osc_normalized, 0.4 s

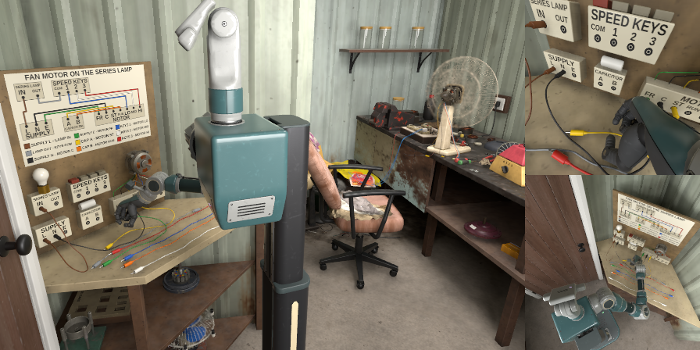R 324 -545 851, 36 25 -90, 57 -82 0, 10, tips 17 30 106, 18 65 108, 6 43 74, -10 40 66, -21 39 60. Base. Camera 248 788 1520, -31 -88 -35, -94 34 0

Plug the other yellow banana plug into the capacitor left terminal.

[0.093, 0.082, -0.034, 0.002, 0.000, 0.158, 0.80, 0.000, 0.000, 0.000, 0.000, 0.000, 0.000, 0.000, 0.000, 0.000, 0.000, 0.000, 0.000, 0.000, 0.000, 0.000, 0.000, 0.000, 0.000]
